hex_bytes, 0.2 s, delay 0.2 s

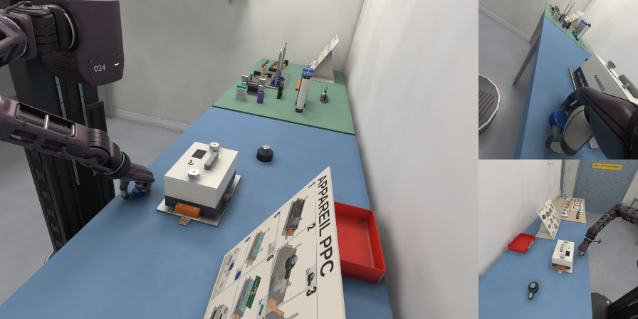R -209 498 616, 0 100 0, 70 0 71, 13, tips 14 22 90, 14 57 92, 5 38 53, -9 36 47, -19 36 42. Base. Camera 1358, 6 50 86, 99 -11 0

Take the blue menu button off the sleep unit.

7F78017FA800800800CDB7F47C88097F9841808800800800800800800800800800800800800
